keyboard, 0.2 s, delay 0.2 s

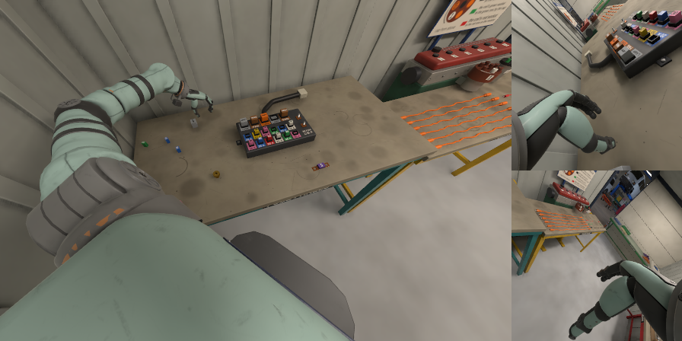R 580 197 -67, 0 100 0, 87 0 50, 81, tips 13 -10 103, 18 89 104, 3 90 105. L -240 480 619, 0 100 0, -81 0 -59, 44, tips 12 -10 104, 18 -67 105, 4 -67 105. Base. Camera 555, -3 84 54, 100 3 0

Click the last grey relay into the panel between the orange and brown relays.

L> a23 f8 e5
